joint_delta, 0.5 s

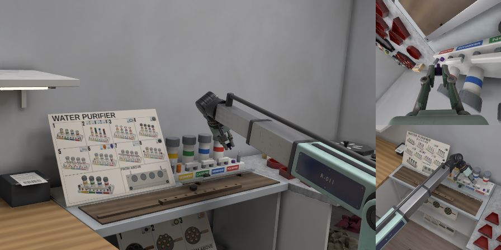R joints 10 99 183 183 -38 -85 20, 877 -290 128, 10 -64 -76, 54 67 -50, 16. Torso joints 546. Base. Camera -327 943 495, 75 -64 -17, -64 -77 6

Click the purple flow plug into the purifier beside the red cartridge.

R552464511511549621880484 B500500500
